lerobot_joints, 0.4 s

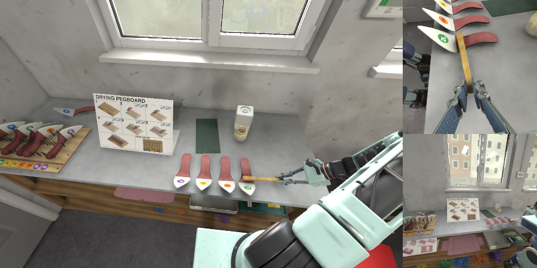R joints 54 60 5 98 32 55 8, 385 -196 34, 12 64 -76, 98 4 18, 13. Torso joints 409. Base. Head 6 49. Camera -2 143 762, 66 7 -75, 10 -99 0
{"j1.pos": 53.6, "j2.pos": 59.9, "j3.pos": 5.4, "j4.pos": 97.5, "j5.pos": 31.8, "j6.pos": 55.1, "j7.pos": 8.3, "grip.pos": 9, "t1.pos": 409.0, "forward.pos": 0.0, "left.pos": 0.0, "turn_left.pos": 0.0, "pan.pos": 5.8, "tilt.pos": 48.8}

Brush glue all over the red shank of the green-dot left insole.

{"j1.pos": 54.9, "j2.pos": 61.7, "j3.pos": 3.9, "j4.pos": 92.1, "j5.pos": 30.5, "j6.pos": 58.7, "j7.pos": 8.7, "grip.pos": 7, "t1.pos": 409.0, "forward.pos": 0.0, "left.pos": 0.1, "turn_left.pos": 0.0, "pan.pos": 5.6, "tilt.pos": 48.7}
